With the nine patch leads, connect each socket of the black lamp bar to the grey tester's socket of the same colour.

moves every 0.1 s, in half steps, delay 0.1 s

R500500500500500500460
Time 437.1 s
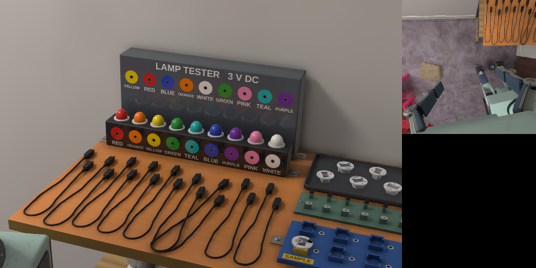C525 R388562471500600499600500491138e433476398

R512504504502500500460
R531508508504502499460
R554514516504504499460
R570520522506506499460
R585526526508508497460
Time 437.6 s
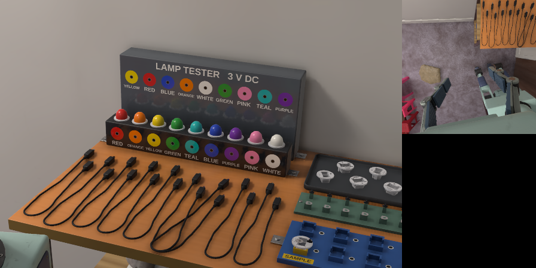C525 R396564474501600502599499489099e432476395

R591526527510508497460
R599526530510506497460
R599528528510506497460
R597528528510508497473
R597528528513508496500
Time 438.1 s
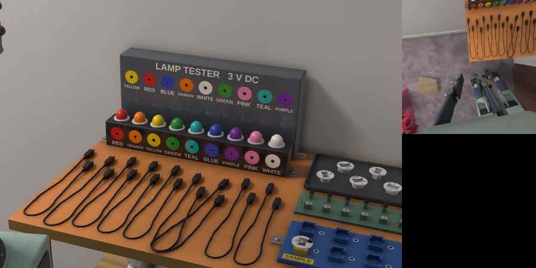C525 R422572481502599511598499482027e431475391

R601528531513508496500
R597526528510508497500
R599528530510508497500
R597528530511508495500
R599530528511508495500
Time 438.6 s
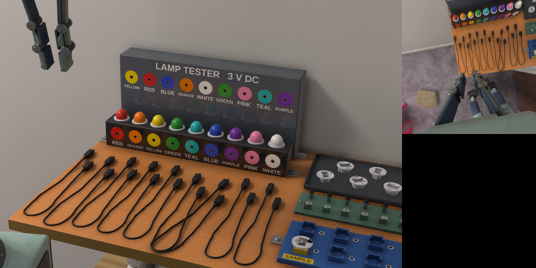C525 R449579489506598520597500475021e436475394

R597528528510508497500
R595528528510508497500
R591526527511506495500
R581524526511506495500e544510520
R566518521508506497500e538510516
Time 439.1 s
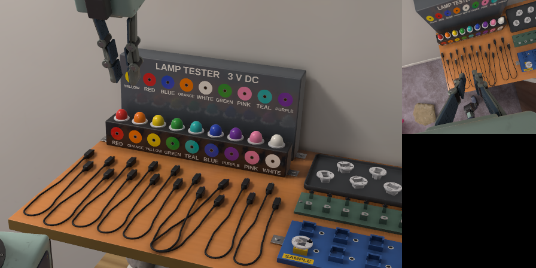C525 R475587496510595529595500469021e446477401

R547512513506504499500
R529508508
R515504506502502498500
R508502503
hold
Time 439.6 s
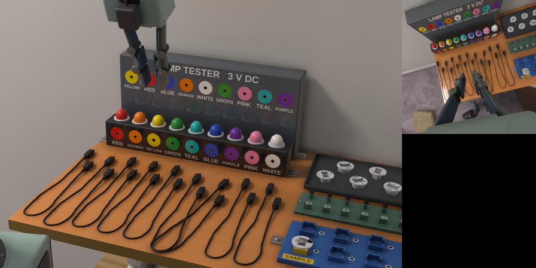C525 R484590499511594532594500466021e453479404

hold
R502502500
R514512502
R530524504502500500500
R549538507
R561546509502500498500
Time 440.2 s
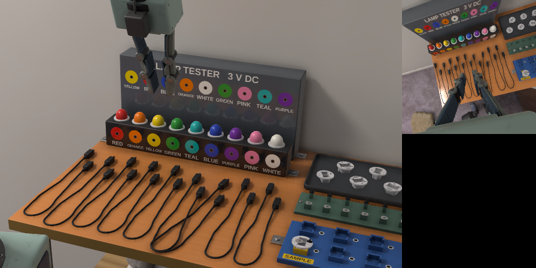C525 R489594499512594533594500466021e455480406

R569554510
R573556510504500499500
R579560509504502499500
R579558511505502497500
R577558511
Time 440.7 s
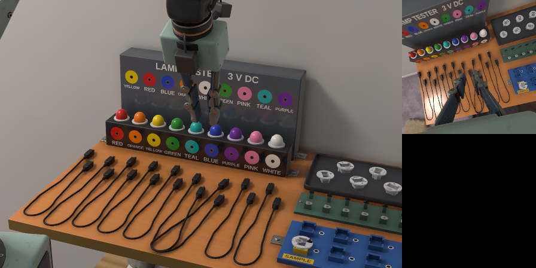C525 R509609501513593535594500465021e470488413

R577558511504500499500
R577560511504500499500
R575560511505502497500
R569560512
R563562513
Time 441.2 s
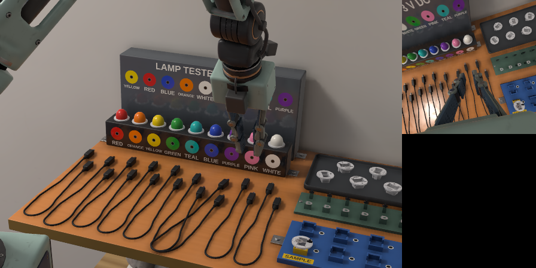C525 R529625504514592537594500465021e487502419

R547558513504500499500
R531548512505500497500
R515532510
R505520507
R501510504
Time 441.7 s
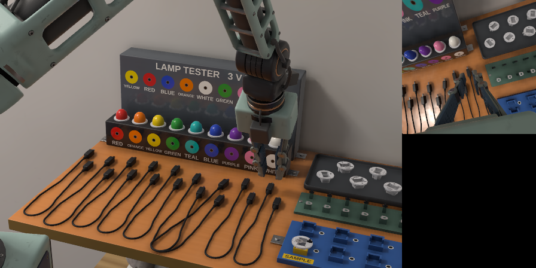C525 R539639507515591539594499465021e496515424

R502504502
hold
hold
hold
R499528506500498500500
R500552512500496502500
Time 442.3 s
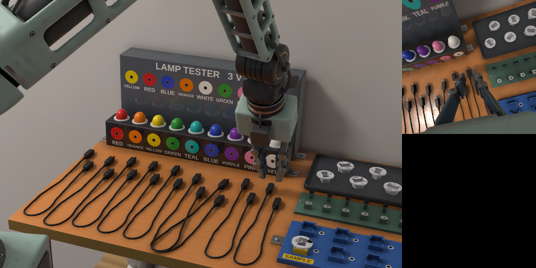C525 R539639508516591539594499465021e496516425

R500548512500496502500
R501526506
R500508502
hold
R500504500500500500490
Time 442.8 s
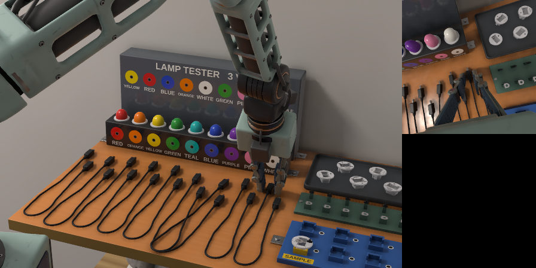C525 R539648510514591540594500467021e499523427

R500504500500500500490
R500504500500500500490
R500502500500500500488
hold
hold
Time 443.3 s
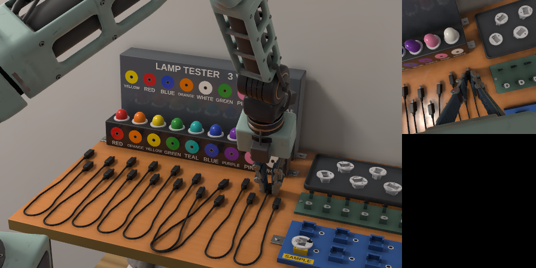C525 R539648510514591540594500467011e499523428

R500500500
R500492500
R499480504
R498468512
R497464522
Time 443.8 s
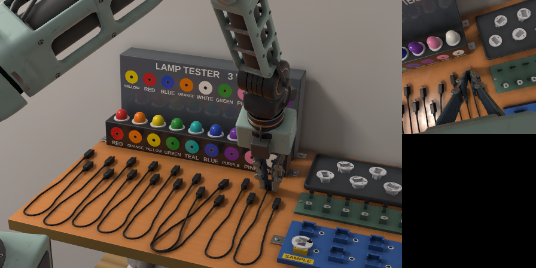C525 R539645510514591540594500467011e499521427

R499476534
R499492538
R502500531
R503498519
hold
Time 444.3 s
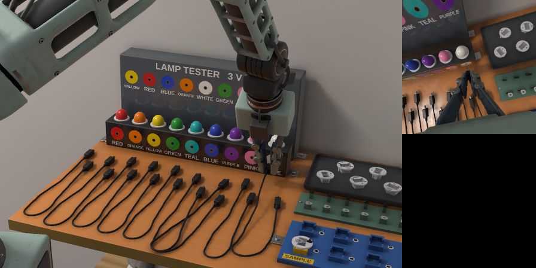C525 R539641518514591539595500467011e497522431

R502500502
hold
hold
hold
R501502504
R505500511
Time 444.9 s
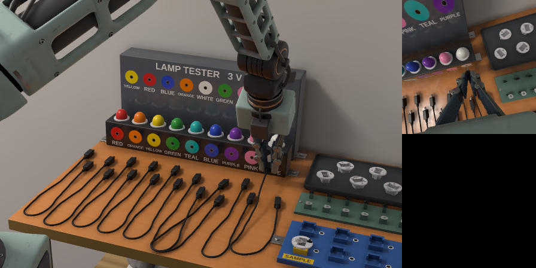C525 R539641519514591540594500467011e497522431

R506500517
R507498521500498500500
R507500525
R510502532
R507502525
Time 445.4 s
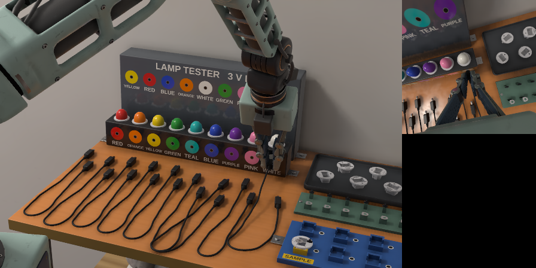C525 R541641523513591539595500468011e497526433

R505502519
R503502508
R500502500
R498500498
R498500498500500500500
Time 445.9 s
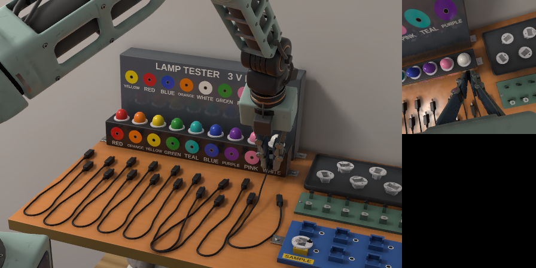C525 R541641523513591540595500468011e497526433

hold
hold
hold
hold
R500500498500500500511
hold
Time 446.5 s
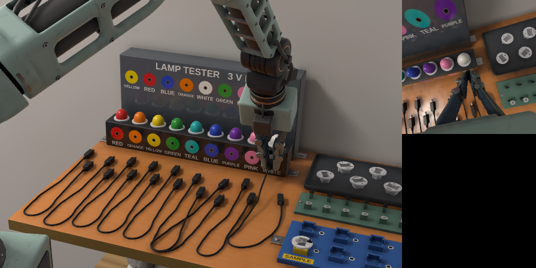C525 R541641523513591539595500468011e497525433

hold
R500500500
R498498500
R497488495e501490490
R492474487e498476484
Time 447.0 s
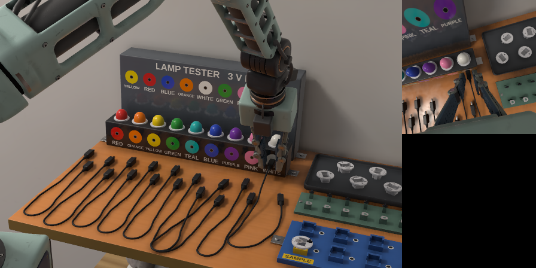C525 R540641522513591539595500468022e497524432

R481466475e489460478
R470464467e481450475
R455478463e477452479
R449496464
R457516474
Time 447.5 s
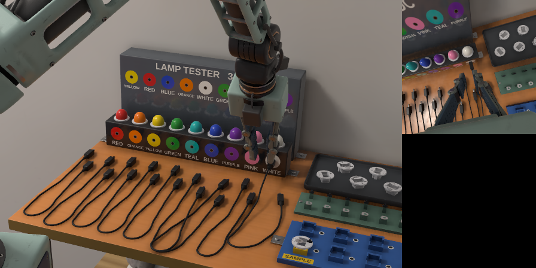C525 R534634515514591540595500468022e493514427

R470526484
R487524494
R496516499
R500510502
hold
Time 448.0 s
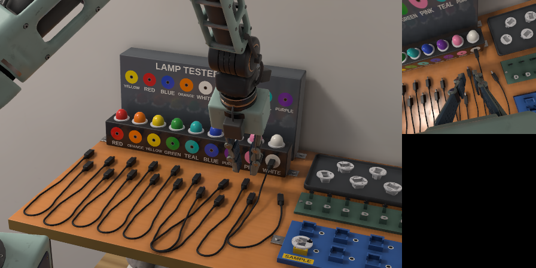C525 R527638511514591540595500468022e491512428

hold
hold
R501532506
R502560514
R502554512
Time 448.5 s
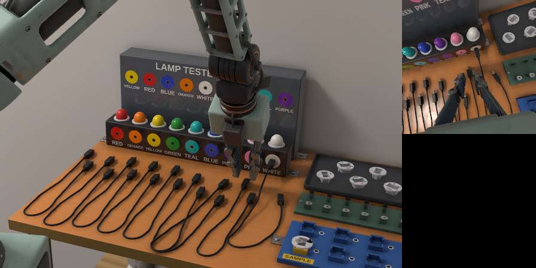C525 R527643512513591539595500468022e492514430

R501528506500500500500
R500510502
hold
R500510502498500500490
R500510502500500500490
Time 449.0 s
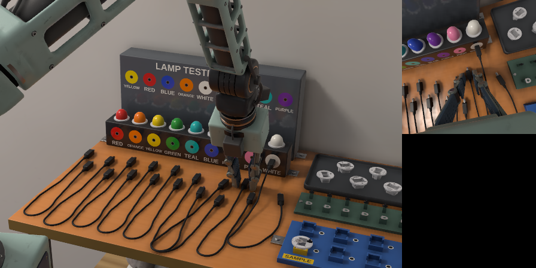C525 R527648514514591539595500468022e493519433

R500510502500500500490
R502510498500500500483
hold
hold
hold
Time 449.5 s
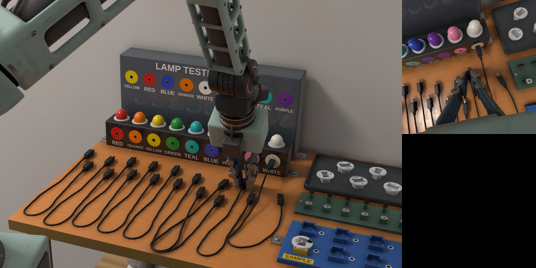C525 R527648514514591540595500468011e493519433

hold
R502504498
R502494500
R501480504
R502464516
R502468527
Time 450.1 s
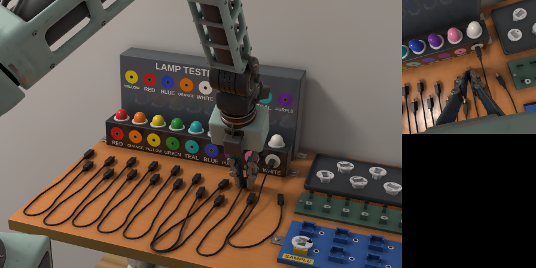C525 R527646514513591539595500468011e492518433

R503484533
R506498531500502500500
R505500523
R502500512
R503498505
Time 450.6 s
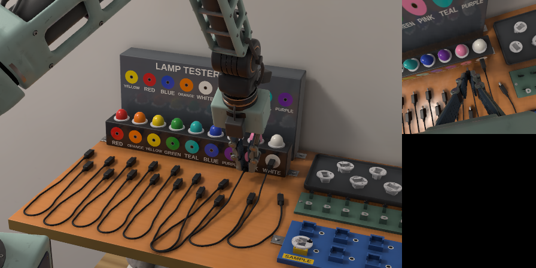C525 R529642522514591539594500467011e491520436

R502500502
hold
hold
hold
R503496505
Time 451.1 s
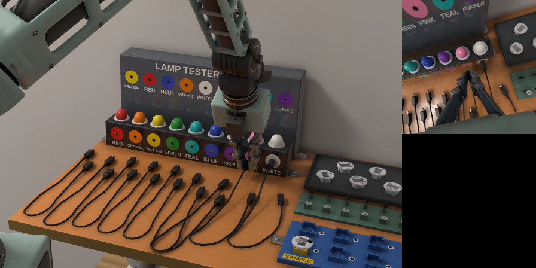C525 R529642523514591539594500467011e491520436

R505492509500498500500
R506496515
R507500521
R508500525
R511500534
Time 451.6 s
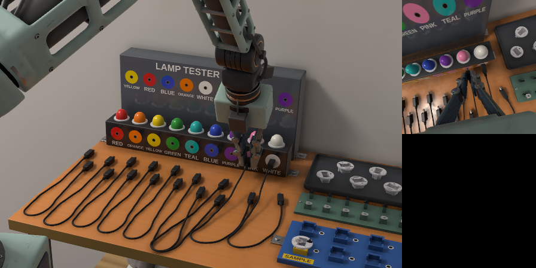C525 R530641524513592538595500468011e491522437

R511500534
hold
R501502508
R498502500
R498500498
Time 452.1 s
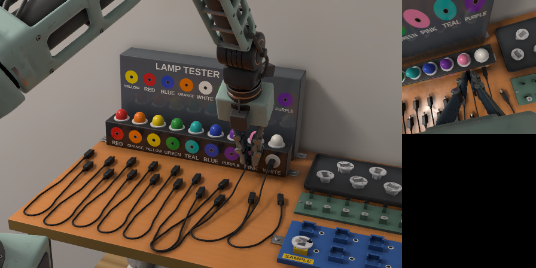C525 R530641526514591539595500468011e491522437

R498500498
hold
hold
R498500498500500502511
hold
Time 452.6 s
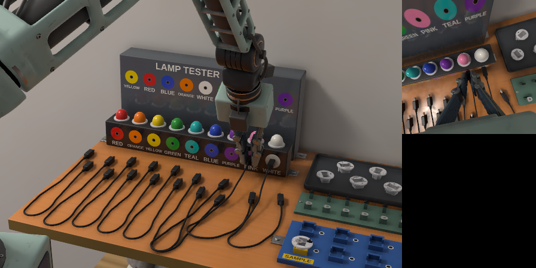C525 R530641526514591539595500468011e491522437

hold
hold
R499492496
R495478489500504500500
R485468478500510500500
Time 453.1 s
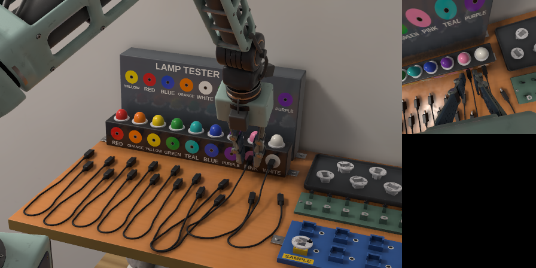C525 R530640525513591539595500467022e492522437

R471464466500512500500
R456472455500514500500
R449488450500514500500
R448506456500514500500
R460520468498512500500
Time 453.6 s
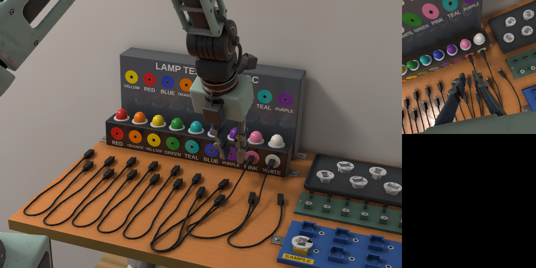C525 R520634514518591538590500456022e481508434

R476526482498508500500
R491522493
R496514497500502500500
R498508500
hold
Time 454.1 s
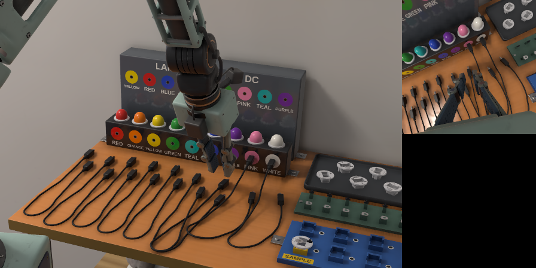C525 R515639511521591536587500451022e474506437

hold
hold
R505528507498504500500
R508554513498506500500
R504552513
R503528507
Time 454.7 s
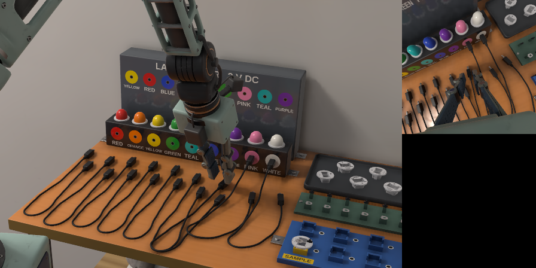C525 R516645513521591535586499449022e474511442

R502508500
hold
R500506500500500500490
R500506500500500500490
R502506500500500500490
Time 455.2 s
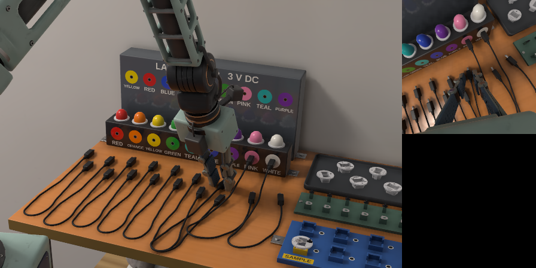C525 R516648513522591535586499449022e475513444

R502504500500500500492
R502504500500500500494
R500504500500500500494
R500504500500500500494
hold
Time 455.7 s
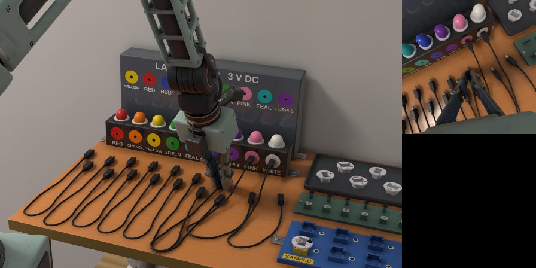C525 R516648513522591536586500449011e475513444

R500502500
R502490502498496502500
R501478506498492500500
R505468521500486500500
R507468537502480500500
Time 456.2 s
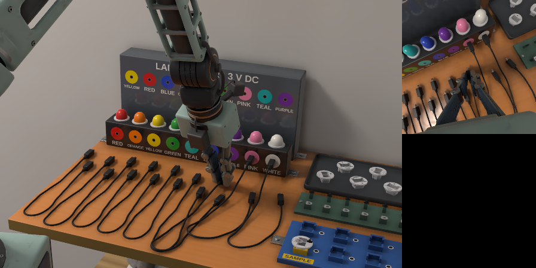C525 R516645514520591536588499452011e476512442

R510480546500480500500
R510494546500484500500
R507500537502488500500
R505500521502492500500
R503498508
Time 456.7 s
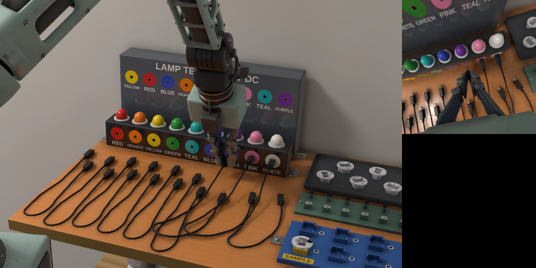C525 R519642525514591539594500467011e484517440

hold
R500500502
hold
hold
hold
R503500505
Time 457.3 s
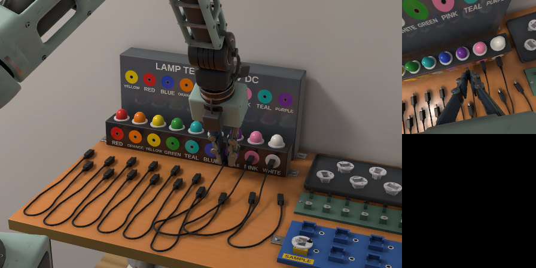C525 R519641526514591539594500467011e484517440

R505498511500498500500
R506498517
R507500519
R508500525
R510502532
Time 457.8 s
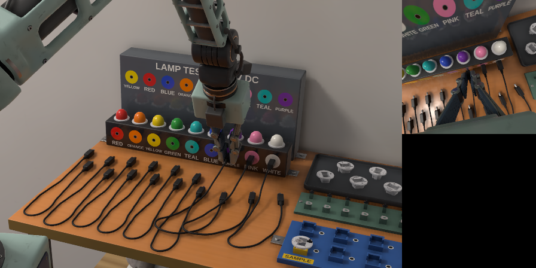C525 R520641529513592538595500468011e485519441

R507502523
hold
R503502510
R500502500
R500502498
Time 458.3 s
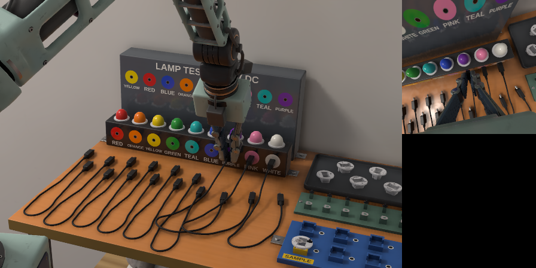C525 R520641530513591538595500468011e485521442

hold
R500500500
hold
R500500500500500500511
hold
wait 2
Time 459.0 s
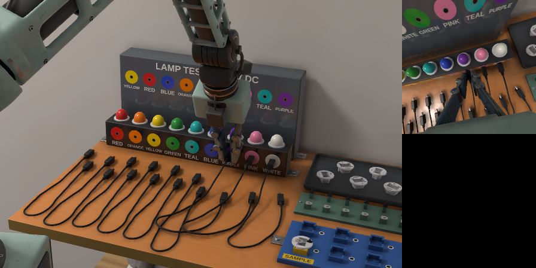C525 R520641530513591539595500468018e485520441

R498498500
R495486493
R488472482
R474464470
R459466462500502500500
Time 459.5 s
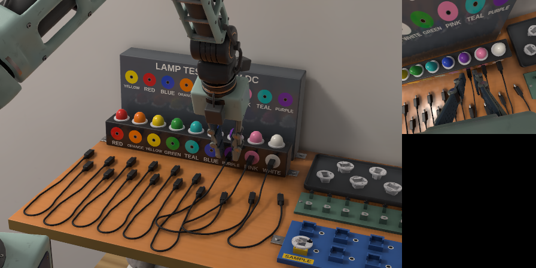C525 R518637527514591539595500468022e483514438

R446480456
R440498453
R447514462
R463524477
R481526489
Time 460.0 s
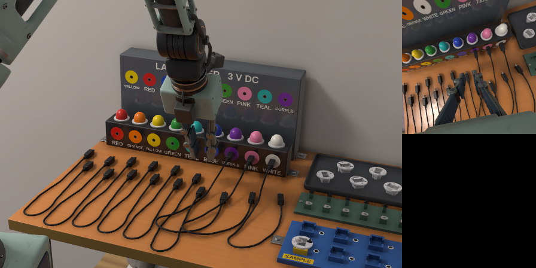C525 R505635517514591539594500467022e474505436

R492520497
R498510502
R500504502500502500500
hold
hold
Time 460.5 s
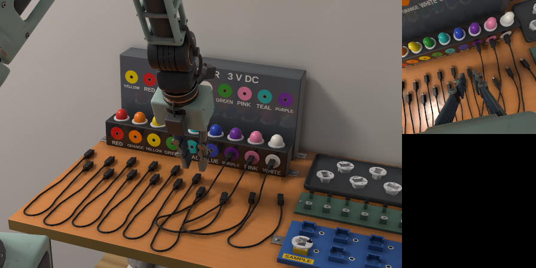C525 R503639516514591539594500466022e473506438

hold
R503528507
R504554513
R504552513
R503528508
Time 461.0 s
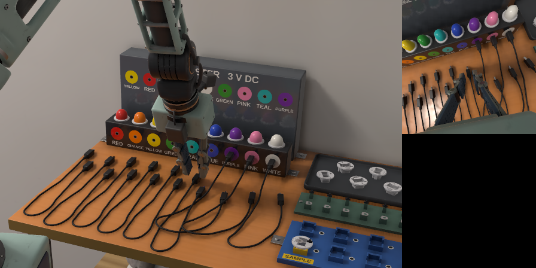C525 R503645517514591539594500466022e474510442

R502510502
hold
hold
R500506500500500500490
R500506500500500500490
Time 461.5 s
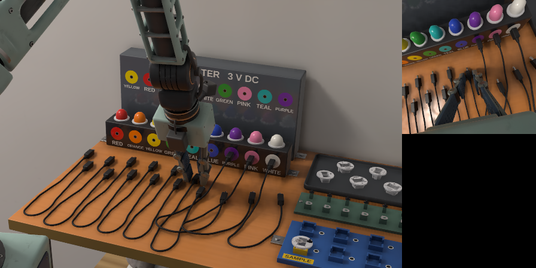C525 R503648518514591539594500466022e474513444

R500504500500500500490
R500504500500500500488
hold
hold
hold
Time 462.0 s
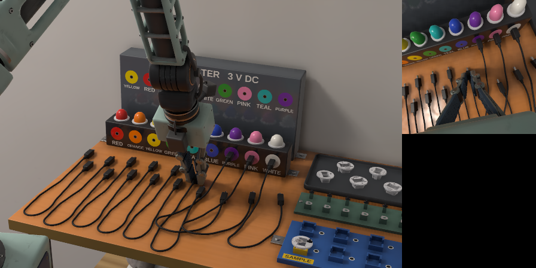C525 R503648518515591539594500466011e474513444

hold
R502496500
R502484502
R507472511
R512466526500498500500
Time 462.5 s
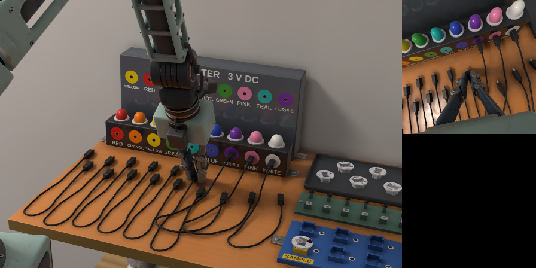C525 R504645519515591539594500466011e474511442

R517474539
R520488545
R517496539
R510500528
R506500515e510510503
